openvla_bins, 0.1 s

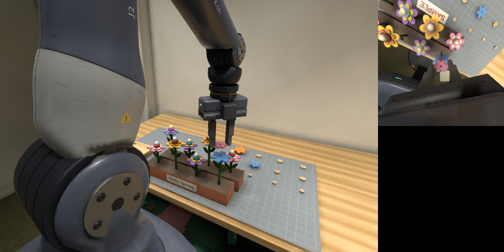R 84 41 497, 1 92 39, 97 -11 23, 35. Base. Camera 421, -1 -92 -39

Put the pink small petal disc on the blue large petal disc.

128 131 128 128 128 128 67 128 128 128
